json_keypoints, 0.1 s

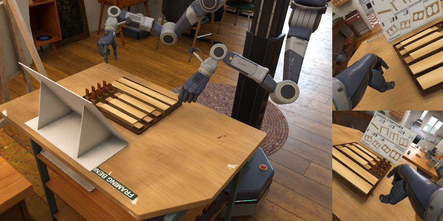R 418 -560 121, 10 29 -95, 96 21 17, 40, tips 15 9 124, 15 84 125, 6 44 74, -10 40 66, -22 39 60. L 455 -77 97, 0 -25 -97, -100 -2 1, 27, tips 15 -18 125, 15 -76 125, 6 -44 74, -10 -40 66, -21 -39 60. Base. Camera 1358 513 778, -66 -50 -56, -62 78 3
{"right": {"points": [405.4, -594.5, 235.2, 388.9, -565.8, 116.1, 446.5, -553.5, 126.1], "thumb": [14.8, 9.2, 124.1], "index": [15.2, 84.2, 125.4], "middle": [6.2, 43.7, 74.0], "ring": [-9.8, 40.1, 66.0], "little": [-21.6, 39.1, 59.7]}, "left": {"points": [455.0, -46.7, 213.5, 431.1, -77.4, 97.6, 478.3, -76.7, 97.2], "thumb": [15.2, -17.5, 124.6], "index": [14.9, -75.8, 125.2], "middle": [6.2, -43.5, 74.3], "ring": [-9.7, -40.2, 65.6], "little": [-21.3, -39.1, 59.6]}, "base": [0.0, 0.0, 0.000]}

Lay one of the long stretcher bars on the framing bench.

{"right": {"points": [405.2, -594.5, 235.1, 388.7, -565.8, 116.0, 446.4, -553.5, 126.0], "thumb": [15.3, 8.6, 123.8], "index": [15.0, 83.6, 125.3], "middle": [5.5, 43.7, 73.9], "ring": [-9.2, 40.1, 65.8], "little": [-21.3, 38.9, 60.2]}, "left": {"points": [441.7, -113.2, 205.1, 418.2, -144.5, 89.1, 465.9, -143.6, 89.0], "thumb": [15.2, -17.1, 124.7], "index": [14.6, -76.0, 125.3], "middle": [6.2, -43.6, 74.0], "ring": [-9.7, -40.2, 65.7], "little": [-21.1, -39.4, 59.8]}}
